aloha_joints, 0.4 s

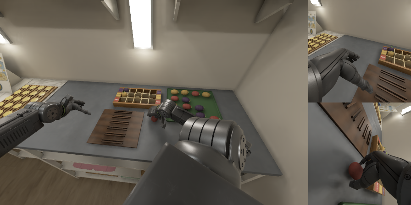R joints -31 36 23 123 30 -61 -18, 362 -438 885, 4 -39 -92, 96 26 -7, 36, tips 13 6 104, 13 72 105, 6 36 62, -9 34 54, -18 33 49. L joints 91 -3 -111 57 97 -25 62, 614 -184 1032, -19 -58 -80, -97 22 7, 81, tips 13 10 103, 18 -89 104, 3 -90 105, -11 -90 102, -24 -88 86. Torso joints 799. Base. Head -54 45. Camera 101 -68 1472, 41 -57 -71, -81 -59 0
[1.584, -0.044, -1.941, 0.987, 1.691, -0.442, 1.087, 1.00, 0.013, 0.010, 0.103, 0.018, -0.089, 0.104, 0.003, -0.090, 0.105, -0.011, -0.090, 0.102, -0.024, -0.088, 0.086, -0.537, 0.636, 0.400, 2.142, 0.521, -1.063, -0.308, 0.45, 0.013, 0.006, 0.104, 0.013, 0.072, 0.105, 0.006, 0.036, 0.062, -0.009, 0.034, 0.054, -0.018, 0.033, 0.049, 0.799, 0.000, 0.000, 0.000, -0.944, 0.785]

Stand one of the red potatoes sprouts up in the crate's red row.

[1.582, -0.044, -1.941, 0.986, 1.691, -0.440, 1.085, 1.00, 0.013, 0.010, 0.103, 0.018, -0.089, 0.104, 0.003, -0.090, 0.105, -0.011, -0.090, 0.102, -0.024, -0.088, 0.086, -0.465, 0.722, 0.543, 1.784, 1.330, -1.117, -0.534, 0.45, 0.013, 0.006, 0.104, 0.013, 0.073, 0.105, 0.006, 0.037, 0.062, -0.009, 0.034, 0.056, -0.018, 0.033, 0.049, 0.800, 0.000, 0.000, 0.000, -0.943, 0.785]
